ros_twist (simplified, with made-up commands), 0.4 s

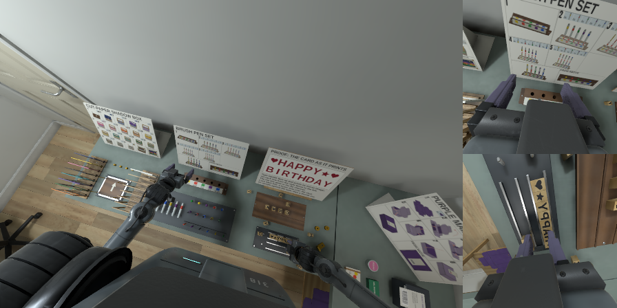R 88 -346 59, 1 2 -100, 100 -3 1, 33. L 312 300 229, 67 0 -74, 0 -100 0, 94. Base. Camera 210 14 1004, 30 8 -95, 26 -97 0

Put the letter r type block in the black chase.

right_twist: {linear: {x: 0.252, y: 0.082, z: 0.022}, angular: {x: 0.22, y: -0.03, z: -0.20}}
right_gripper: {position: 0.033}
left_twist: {linear: {x: 0.000, y: 0.000, z: 0.000}, angular: {x: 0.00, y: 0.00, z: 0.00}}
left_gripper: {position: 0.094}
cmd_vel: {linear: {x: 0.000, y: 0.000}, angular: {z: 0.000}}
